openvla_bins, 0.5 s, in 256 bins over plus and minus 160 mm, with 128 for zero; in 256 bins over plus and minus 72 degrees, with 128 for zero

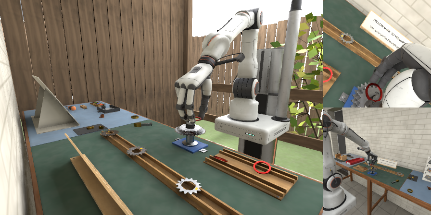R 124 32 650, 2 98 21, -78 14 -61, 38, tips 21 36 177, 34 96 178, 9 96 178, -14 59 83, -31 58 75. Base. Camera 302, -2 -97 -22

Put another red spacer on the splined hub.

120 133 144 128 128 128 44 128 128 128 128 128 128 128 128 128 128 128 128 128 128 128 128 128 128
